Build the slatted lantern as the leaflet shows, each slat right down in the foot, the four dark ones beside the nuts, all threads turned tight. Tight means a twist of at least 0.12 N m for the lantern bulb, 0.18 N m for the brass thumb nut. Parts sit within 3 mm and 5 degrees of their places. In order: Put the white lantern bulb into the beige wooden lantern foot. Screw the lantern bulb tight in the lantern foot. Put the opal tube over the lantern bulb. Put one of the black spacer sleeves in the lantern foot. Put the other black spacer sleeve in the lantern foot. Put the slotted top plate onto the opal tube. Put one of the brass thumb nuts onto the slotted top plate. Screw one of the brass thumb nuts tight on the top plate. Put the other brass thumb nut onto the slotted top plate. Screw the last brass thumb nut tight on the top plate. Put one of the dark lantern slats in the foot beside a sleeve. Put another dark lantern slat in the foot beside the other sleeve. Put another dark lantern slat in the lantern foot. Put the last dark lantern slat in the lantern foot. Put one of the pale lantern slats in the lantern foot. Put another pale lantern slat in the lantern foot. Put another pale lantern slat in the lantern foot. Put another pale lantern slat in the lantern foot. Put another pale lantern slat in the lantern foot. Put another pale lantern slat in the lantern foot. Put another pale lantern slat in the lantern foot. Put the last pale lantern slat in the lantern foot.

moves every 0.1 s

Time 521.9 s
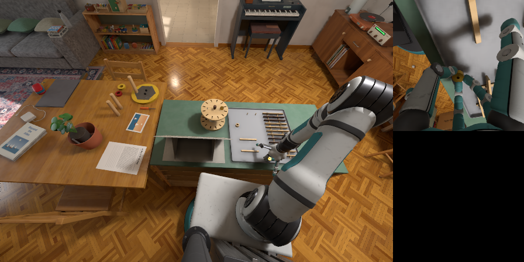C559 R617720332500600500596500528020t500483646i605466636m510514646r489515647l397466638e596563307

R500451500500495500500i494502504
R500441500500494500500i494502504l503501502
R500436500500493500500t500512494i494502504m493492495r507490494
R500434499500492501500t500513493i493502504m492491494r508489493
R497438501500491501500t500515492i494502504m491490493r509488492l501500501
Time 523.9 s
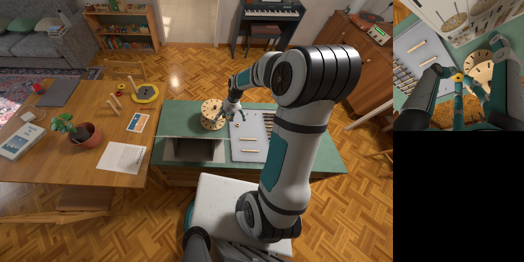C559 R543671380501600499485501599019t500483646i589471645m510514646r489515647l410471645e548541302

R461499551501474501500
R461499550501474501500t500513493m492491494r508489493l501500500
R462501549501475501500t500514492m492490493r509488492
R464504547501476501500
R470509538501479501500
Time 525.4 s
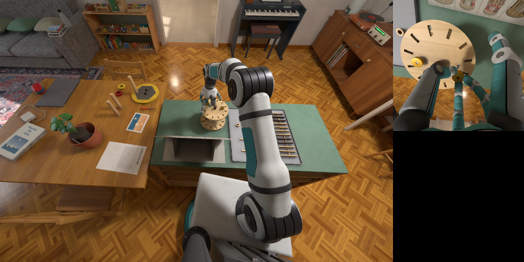C559 R518682413500600500431500572020t500483646i589471645m510514646r489515647l411471645e535568326

hold
hold
R501498498
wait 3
R501500499
R502502498
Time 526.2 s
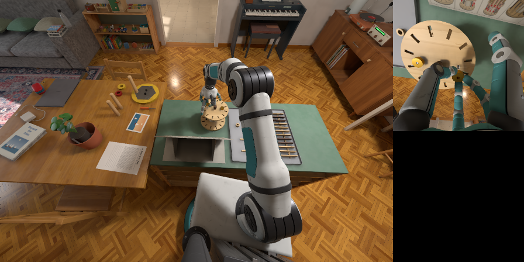C559 R518682413500600500431500573020t500483646i589471645m510514646r489515647l411471645e535568326

R502504498
R501505498
R501505498
R501504498
R501504498
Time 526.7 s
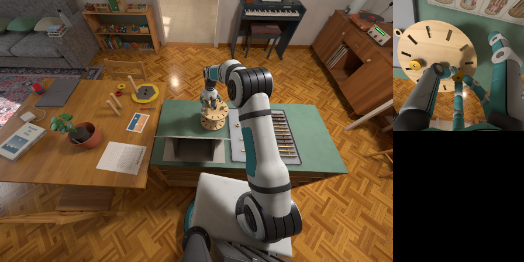C559 R518685413500600500431500573020t500483646i589471645m510514646r489515647l411471645e535569327

R501504498
R501505498
R501504499
R501504499
R501504499
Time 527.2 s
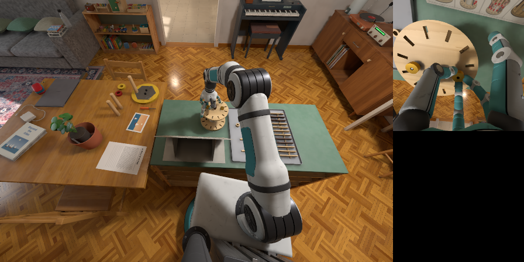C559 R518688412500600500431500572020t500483646i589471645m510514646r489516647l411471645e535570328

R501505499
R501505499
R501503499t500512494m491492495r507490494
R501499499t500514492m490491493r507489493
hold
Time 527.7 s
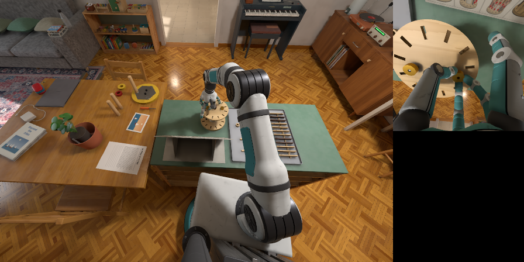C559 R518689413500600500431500573019t500483646i589471645m510514646r490515646l411471645e535571328

Rr508489493
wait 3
R502499499t500509495m494494496r505493496
Rt500502499m498499499r501498499
Rt500499500m500501500r499500500
Rr499500500
R502495499500500501500t500499500m500501500r499501500
R502490499500497501500
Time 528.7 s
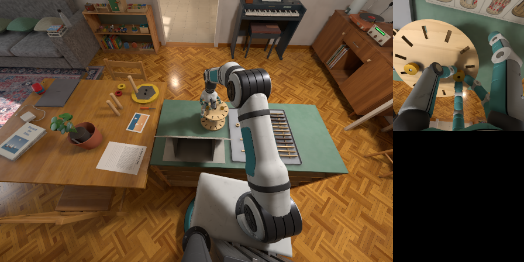C559 R519688412499600500431500572024t500481647i589471645m512516647r489516647l411471645e535571328

R502487499500483500500t500496499m501502499r498503499
R502488499501471500500t500495500i510497495m503504499r498503500l490497495
R501492499501478500500i513496492m503504500r498503500l484495491
R501497498500492500500i513496492l482494488
Rt500499500i513496491r499501500l488496491
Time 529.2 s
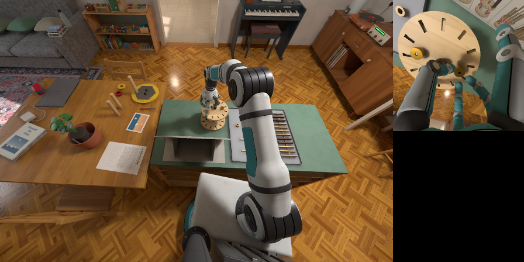C559 R519684412500600500413500548032t500476647i601467638m514520646r486520646l395466636e536568326

Rl491497492
R500499499500497500500t500502500i510497492m499499500r500499500l493498494
R500499499500481500500t500505500m497496500r502496500
R501499499500464500500
R501499499500456500500t500505500m497496500r503496500
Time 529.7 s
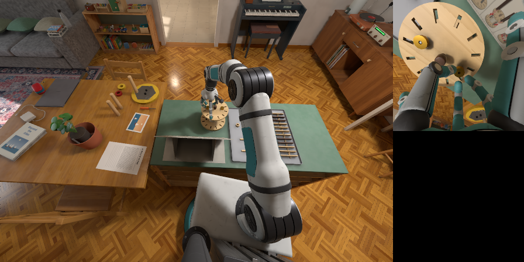C559 R519685413500600500401500514025t500480647i612464629m512517647r488517646l387464629e536569327

R501499498501455500500t500505500m497496500r503496500
R501499498501455500500t500505500m497496500r503496500
R501499499500455500500t500505500m497496500r503496500
R501499499500455500500t500505500m497495500r503496500
R501499499500454500500t500504500m497495500r503496500
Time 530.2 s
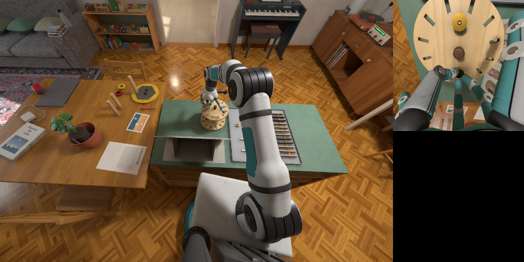C559 R519685412500600500424500435011t500488647i612464629m508511647r491511647l387464629e536569327

R501499499501454500500t500501499m499499499r501499499
R500499498501455500500t500505497i499500501m497496497r503496497l502500502
R500499498500455500500t500501500i501500500m498498500r501499500l500499500
R501500499500458500500t500501499i500500501m498498499r501499499l501500500
R501504499500474500500t500505497i496501504m496495497r504496497l502501502
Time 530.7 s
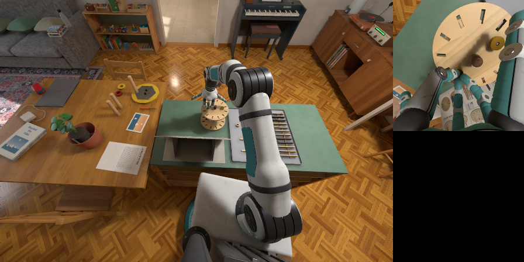C559 R519685413500600500494500400005t500491645i613463629m507508646r493509646l388463630e536569327

R501507498500494501500t500512493i494502505m492491493r508491493l506502505
R501505498500520501500t500512493i492502507m492491493r508491494l506502505
R501502499500541500500t500506497i491503507m494494496r506494496l506502505
R501502499500551500500t500499501i491503507m498500500r502500500l506502505
R500502499500553500500t500497502i496501503m499502501r500502501l506502505
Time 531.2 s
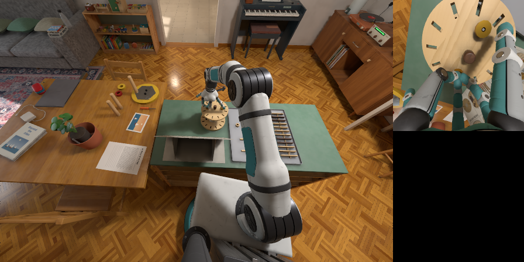C559 R519687413499600500442500419000t500494644i600468640m507505645r494506645l396466636e536570328

R500502499500554500500i500500499l506502504
R500502499500553500500t500499500i505498496m497502500r501500500l502501502
R500502498500553500500t500504498m495499498r503497498l501500500
R500502498499553500500t500506496i503499498m493497497r504496497l503501502
R500502499499553500500t500508495i501500499m493496496r505495496l502501501
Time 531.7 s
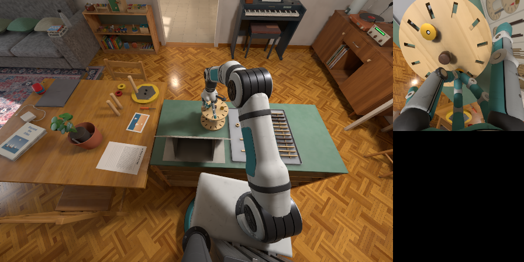C559 R519687413500600500400500503000t500494644i601467639m507504644r495506644l401468640e536570328

R501502499500553500500t500507496l505502503
R501502499500553500500i499500501
R501502499500553500500i496501502l505501503
R501502499500553500500i495502503l505501502
R501502499500553500500i497501502l504501502
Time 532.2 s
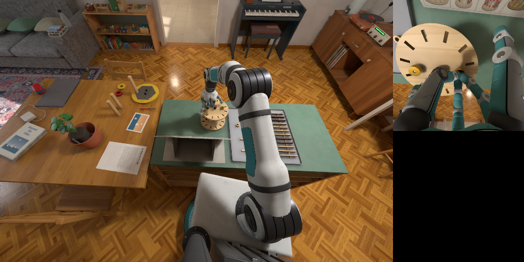C559 R519687413500600500446500584000t500494644i597468642m507503644r495505644l407470644e536570328

R501502499500554500500i496502502
R501502499500554500500i496501502r504496497l503501501
R501502499500553500500i497501502
R501502499500553500500i497501502
R501502498500553500500
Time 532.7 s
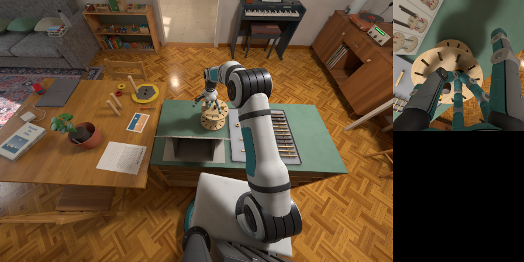C559 R519687413500600500540500592000t500494644i593470644m507503644r495505644l411471645e536570328

R501502498500553500500i499500500m493498497
R501502499500553501500
R502502499500553500500t500506496
R502502498500553500500i499501500
R501502498500553500500i498501501
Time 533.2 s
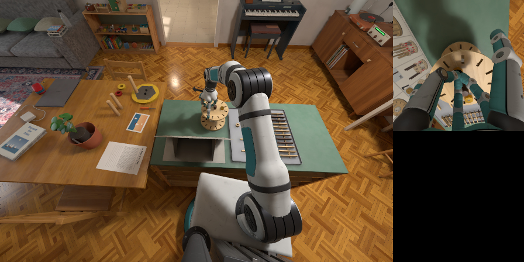C559 R519687413499600501598500518000t500494644i591470644m507503644r495505644l411471645e536570327

R502502497499553500500i497501501m493497497
R502502497499553500500
R501502497500553500500
R501502497500553500500
R501502497499553500500
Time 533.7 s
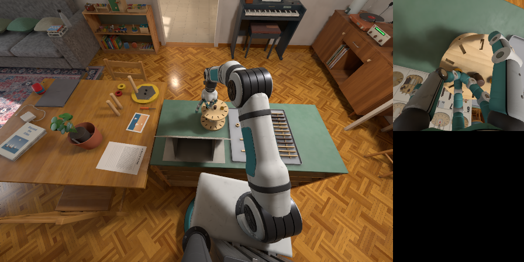C559 R519687413500600501570501429000t500494644i589471645m507503644r495505644l411471645e536570327

R501501497499544500500
R501497497500506500500
R501491497500468500500
R501491499500451500500
R501495499500448500500t500506497
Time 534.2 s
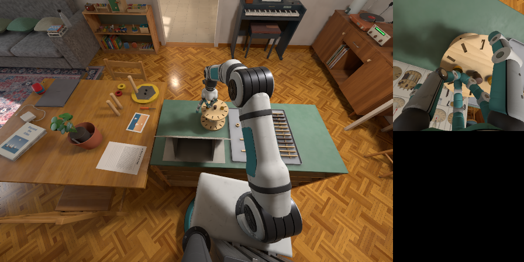C559 R519684413500600500587500450000t500494644i589471645m507504645r494506644l411471645e536569327

R501499499500464500500m494497497
R500499499500486501500t500505497
Rr504496497
R501499498500500500500t500496502i519494488m499504501r500502502l480494488
Rm499504502l481494488
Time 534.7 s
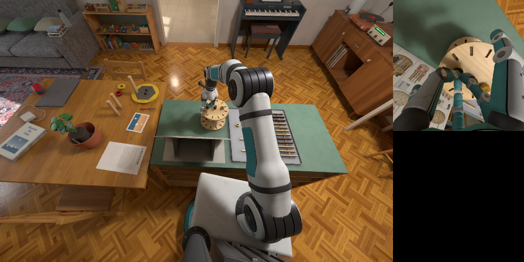C559 R519685412500600500596500471001t500493645i597468641m507506645r494507646l402468641e536569327

Ri517495489l483495489
Rt500498501i509497493l489497491
R500498499500498500500i506498495
R500498499500492500500i505498496
R500498498500475500500
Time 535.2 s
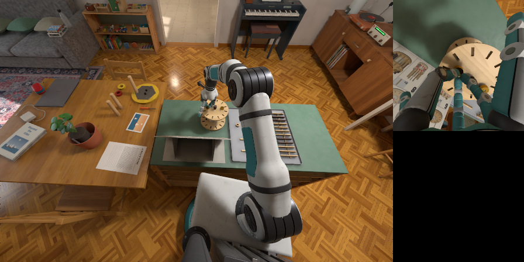C559 R519684412500600500598500480005t500490646i612463629m507508647r493508647l387464629e536569327

R501498498501458500500
R501499499501450500500
R501499499500448500500
R500499499500448500500
R500499499500448500500
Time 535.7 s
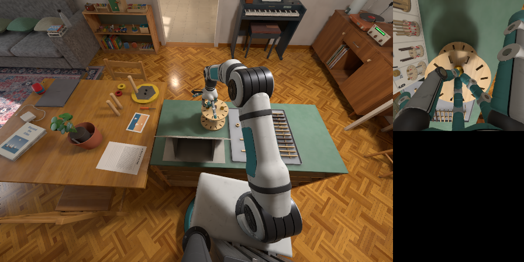C559 R518684412500600500574500567005t500490646i613463629m507508647r493508647l387464629e536568326

R501499498500448500500
R501499498500448500500
R501499499500448500500
R501499499500448500500
R501499499500448500500
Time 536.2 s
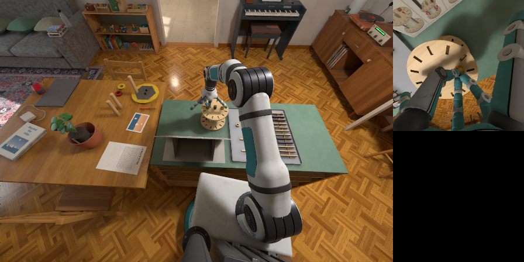C559 R519684412500600500485500599005t500490646i613463629m507508647r493508647l387464629e536568326

R501499499500448500500
R501499499500449500500
R500499498500449500500
R500499498500448500500
R501499499500448500500
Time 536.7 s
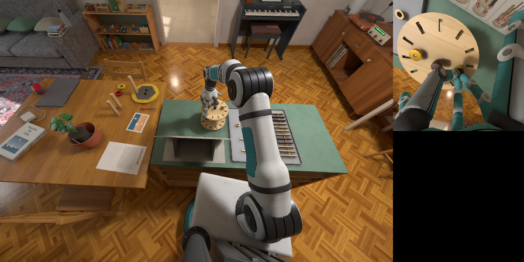C559 R518684412500600500410500543005t500490646i613463629m507508647r493508647l387464629e535569326

R501499499500448500500
R501499499500448500500
R501499498500448500500
R501499498500448500500
R501499499500448500500
